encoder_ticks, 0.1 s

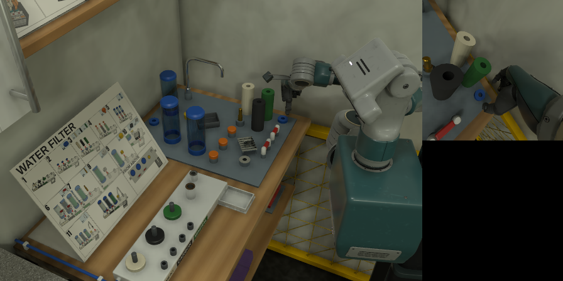R joints 97 133 -94 131 49 -87 79, 196 -568 78, 1 -2 -100, 16 -99 3, 38, tips 15 10 124, 15 83 125, 6 44 75, -10 40 66, -22 39 59. Torso joints 626. Base. Camera 282 708 962, 10 -76 -64, -99 -12 -2
3157,3561,982,3539,2611,1062,2943,38,15,10,124,15,83,125,6,44,75,-10,40,66,-22,39,59,626,0,0,2048

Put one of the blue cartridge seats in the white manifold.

3156,3561,972,3539,2602,1070,2950,38,14,10,124,15,83,125,6,44,75,-10,40,66,-22,40,59,626,0,0,2048
